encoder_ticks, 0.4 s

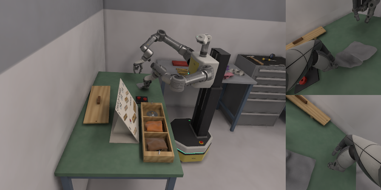R joints 105 62 -100 103 -106 56 -109, 645 -160 119, 0 0 -100, 100 2 0, 16, tips 15 28 134, 16 73 135, 7 47 80, -11 43 71. L joints 79 54 -70 115 -121 66 -99, 563 42 71, -5 -24 -97, -99 14 1, 0, tips 17 -42 135, 18 -58 136, 7 -48 68, -11 -47 60. Torso joints 611. Base. Camera 828 1554 866, -13 -85 -51, -99 11 7
3241,2752,911,3220,837,2688,805,16,15,28,134,16,73,135,7,47,80,-11,43,71,2946,2666,1254,3361,677,2798,918,0,17,-42,135,18,-58,136,7,-48,68,-11,-47,60,611,0,0,2048

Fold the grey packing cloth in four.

3217,2777,919,3198,879,2620,660,16,15,29,134,16,74,135,7,47,80,-11,43,71,2982,2641,1235,3364,663,2884,949,0,21,-74,121,23,-26,120,7,-48,68,-11,-47,60,611,0,0,2048
